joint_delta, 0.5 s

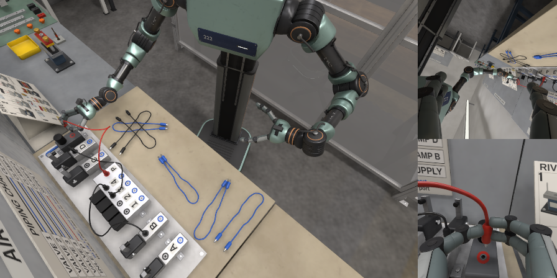R joints -9 36 76 71 19 52, 564 -563 944, 94 -33 -6, -32 -94 13, 6, tips 0 -13 128, 12 10 130, -12 10 131. L joints -14 51 116 -62 86 27, 302 187 1063, -23 -91 -35, 93 -10 -36, 126, tips 0 75 145, 12 -74 147, -12 -74 147. Torso joints 803. Base. Camera 833 212 1780, -48 -18 -86, -39 92 2

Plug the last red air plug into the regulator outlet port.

R530480457459490534494t500513492i500489494m500487493 L500500500501500499500 B500500500
